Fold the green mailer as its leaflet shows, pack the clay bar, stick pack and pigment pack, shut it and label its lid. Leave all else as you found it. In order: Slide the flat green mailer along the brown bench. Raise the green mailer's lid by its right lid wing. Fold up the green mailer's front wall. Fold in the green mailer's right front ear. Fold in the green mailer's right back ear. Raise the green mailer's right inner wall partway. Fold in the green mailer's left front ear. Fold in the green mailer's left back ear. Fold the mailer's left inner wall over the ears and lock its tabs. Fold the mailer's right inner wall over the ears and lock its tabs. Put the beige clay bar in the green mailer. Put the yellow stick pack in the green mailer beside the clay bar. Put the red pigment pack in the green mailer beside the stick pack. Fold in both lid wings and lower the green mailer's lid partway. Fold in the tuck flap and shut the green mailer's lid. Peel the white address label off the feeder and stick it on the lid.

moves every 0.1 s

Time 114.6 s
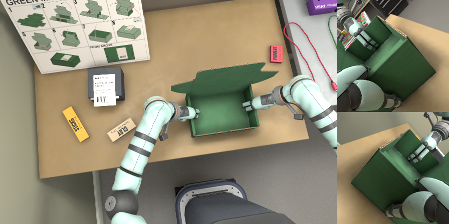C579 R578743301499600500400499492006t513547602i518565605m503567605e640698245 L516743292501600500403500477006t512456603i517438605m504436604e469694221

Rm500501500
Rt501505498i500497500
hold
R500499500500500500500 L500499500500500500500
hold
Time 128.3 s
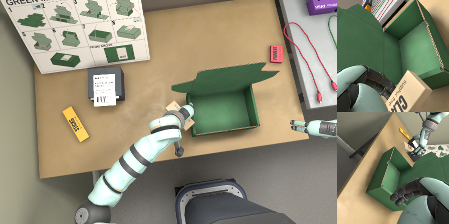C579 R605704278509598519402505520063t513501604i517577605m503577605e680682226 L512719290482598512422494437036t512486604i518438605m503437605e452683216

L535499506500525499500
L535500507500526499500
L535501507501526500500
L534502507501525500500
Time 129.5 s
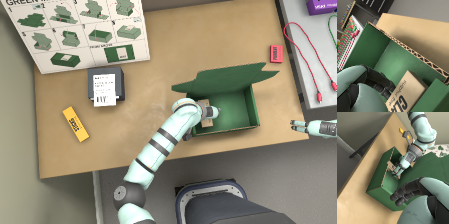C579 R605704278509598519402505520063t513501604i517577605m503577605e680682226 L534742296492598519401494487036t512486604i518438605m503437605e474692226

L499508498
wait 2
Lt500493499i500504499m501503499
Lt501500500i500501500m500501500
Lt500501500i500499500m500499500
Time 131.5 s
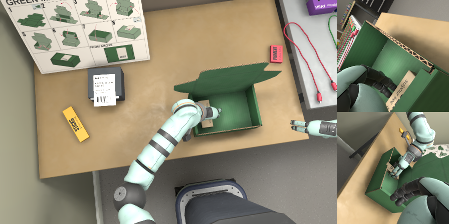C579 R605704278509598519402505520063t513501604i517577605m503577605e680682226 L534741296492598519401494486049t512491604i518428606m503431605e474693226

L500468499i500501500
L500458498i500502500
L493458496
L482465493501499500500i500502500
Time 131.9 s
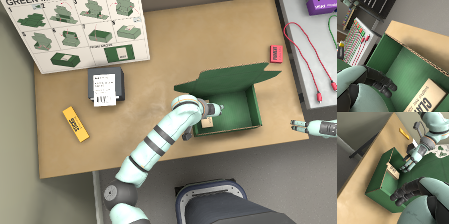C579 R606704278509598519402505520063t513501604i517577605m503577605e680682226 L532725295491598520401494486048t512491604i518429606m503430605e468686228

L470475491502497500500
L458485490502496500500
L452491490502495501500
L451494492502495501500e474497476
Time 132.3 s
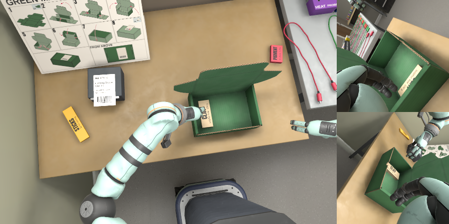C579 R605704278509598519402505520063t513501604i517577605m503577605e680682226 L513719291489597523402494479048t512491604i518430606m503430605e455682220

L450496494502495501500
L450498496502495501500
L450499497502495501500
L450500498502495501500
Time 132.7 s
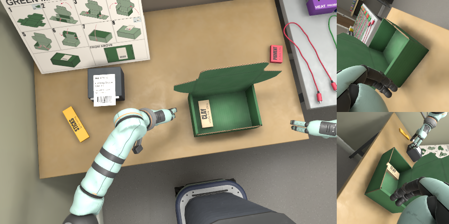C579 R605704278509598519402505520063t513501604i517577605m503577605e680682226 L491718289486596525404494471048t512491604i518430606m503430605e445680209

L450500497502495501500
L450501497503495502500
L451502497503495502500
L451502496502495501500
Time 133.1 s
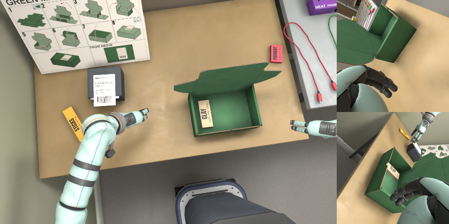C579 R605704278509598519402505520063t513501604i517577605m503577605e680682226 L468720288483595528407493464048t512491604i518430606m503430605e439678200

L451502496502495501500
L451502497503495501500
L451502497503495502500
L451503496502495502500
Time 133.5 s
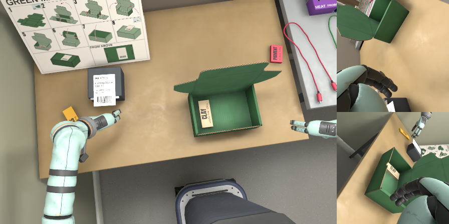C579 R605704278509598519402505520063t513501604i517577605m503577605e680682226 L446721287480593530410494457048t512491604i518430606m503430605e437676194

L451502496502495502500
L451502496502495501500
L452503497503495501500
L455506497503495502500
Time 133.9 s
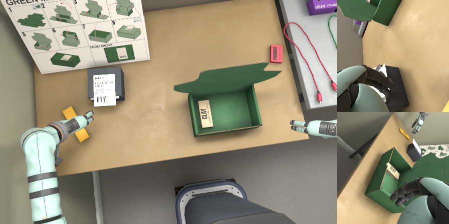C579 R605704278509598519402505520063t513501604i517577605m503577605e680682226 L424723285477592532413495451048t512491604i518430606m503430605e437676194

L466516498502495502500
L482530499502495502500
L494530499502496502500
L500514499
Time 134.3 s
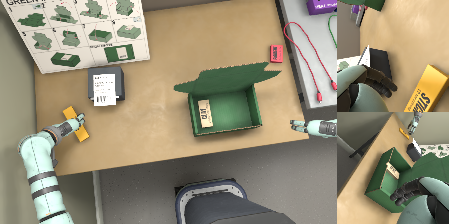C579 R605704278509598519402506520063t513501604i517577605m503577605e680682226 L416735285473591532416495445048t512491604i518430606m503430605e440681197

hold
L501498500
hold
hold
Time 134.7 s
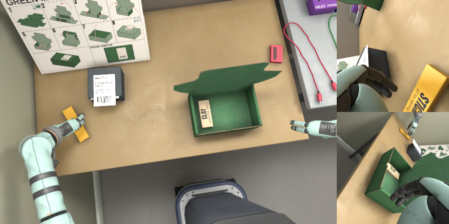C579 R605704278509598519402505520063t513501604i517577605m503577605e680682226 L416735285473590533417494445048t512491604i518430606m503430605e440681197

L501509499t500502500i500498500m500498500
L500518499
L500520499m500498500
L501517499
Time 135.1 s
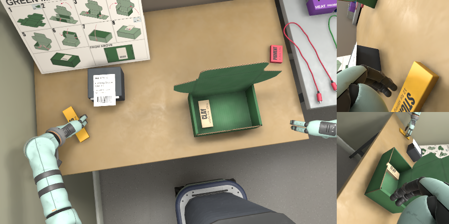C579 R605704278509598519402505520063t513501604i517577605m503577605e680682226 L416742285473591533417495445051t512492604i518429606m503429605e442684199

L501509499
hold
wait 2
Lt500496500i500502500m500503500
Lt500494500i500504500m500505500
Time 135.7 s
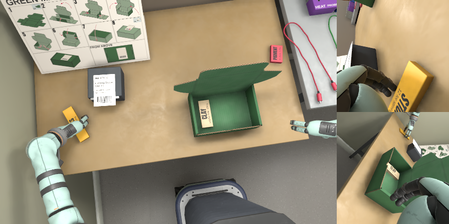C579 R605704278509598519402505520063t513501604i517577605m503577605e680682226 L416744285473590533417495445051t512492604i517429606m503429605e443685200

Lm500505500
Lt500495500i500505500m500505500
Lt500496500i500505500m500505500
Lt500496500i500505500m500505500
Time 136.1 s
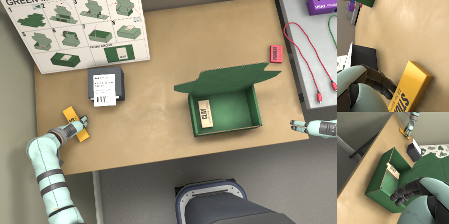C579 R605704278509598519402505520063t513501604i517577605m503577605e680682226 L416744285473591533417495445039t513486604i517433606m503435605e443685200

Lt500496500i501505500m500505500
Lt500501500i501506500m500501500
hold
Lt500500499i500501500m500501500
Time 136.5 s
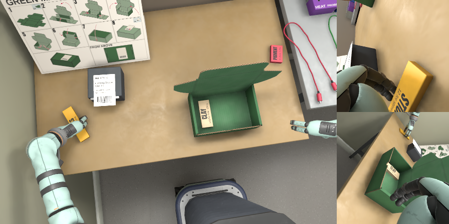C579 R605704278509598519402505520063t513501604i517577605m503577605e680682226 L416744285473590533417495445036t513486605i518437606m503437606e443685200

Lt501493499i500503499m500503499
Lt501487498i500506499m500504499
Lt501485497i500508498m500505498
Lt501486498
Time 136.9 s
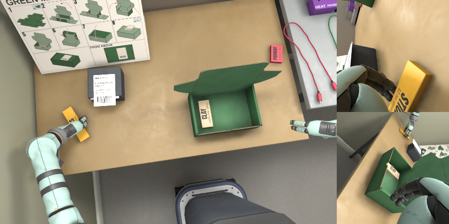C579 R605704278509598519402505520063t513501604i517577605m503577605e680682226 L416744285473591533417495445033t513484604i518438605m503438605e443685200

Lt500489499
Lt500491499i500506499m501504499
hold
hold
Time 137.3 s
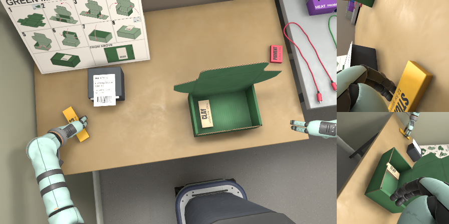C579 R605704278509598519402505520063t513501604i517577605m503577605e680682226 L416744285473590533417494445033t513484604i518438605m504438605e443685200

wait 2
L500498499
L500493499
L501486499
L501478499
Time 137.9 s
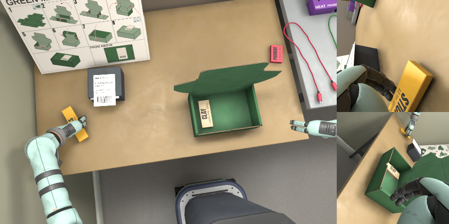C579 R605704278509598519402506520063t513501604i517577605m503577605e680682226 L416741285473591532417494445033t513484604i518438605m504438605e442684199

L501473499
L501481499t501489498
L501492499t501488498i499507499m500505499
Lt501486497i499508499
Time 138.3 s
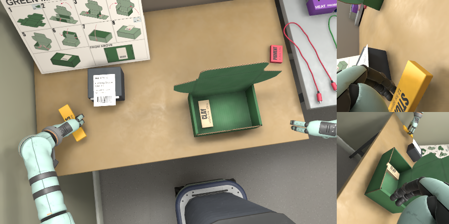C579 R605704277509598519402505520063t513501604i517577605m503577605e680682226 L416734285472590532417494445033t513484604i518438605m504438605e440682197

hold
L501495499
L504478499500502500500
L510463499500504500500
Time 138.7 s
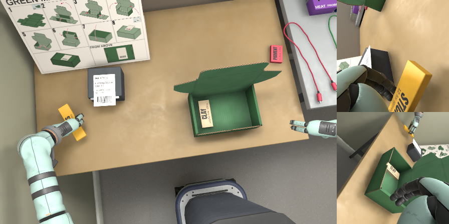C579 R605704278509598519402506520063t513501604i517577605m503577605e680682226 L416731285473591533416494446033t513483604i518438605m504438605e439680196

L525469499500504500500
L540483500500504500500
L549491501500505499500
L553495502500505499500e499500496
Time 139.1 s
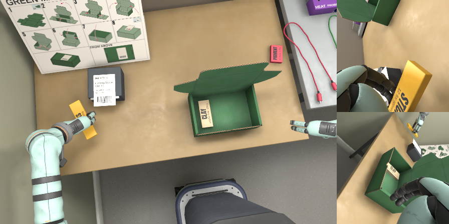C579 R605704277509598519402506520063t513501604i517577605m503577605e680682226 L432722286475591534413494452033t513483604i518438605m504438605e436678191

L553496502500505500500
L553495502500505499500
L554495502500504499500
L553495501500504499500
